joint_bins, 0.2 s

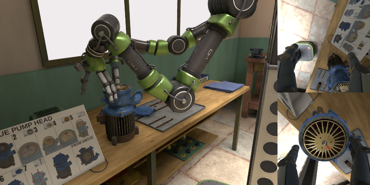R joints -33 57 47 41 -105 94, 608 200 316, 0 0 -100, 63 -78 0, 126, tips 0 -76 145, 12 73 147, -12 75 147. L joints 42 26 117 30 -110 152, 474 510 370, 0 0 -100, 100 -7 0, 126, tips 0 75 145, 12 -74 147, -12 -74 147. Torso joints 656. Base. Camera 9 1025 592, 47 -83 -31, -88 -48 -4

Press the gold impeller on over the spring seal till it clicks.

128 128 129 127 128 129 255 128 128 128 128 128 128 128 127 128 128 128 128 128 128 128 255 128 128 128 128 128 128 128 128 128 128 128 128 128
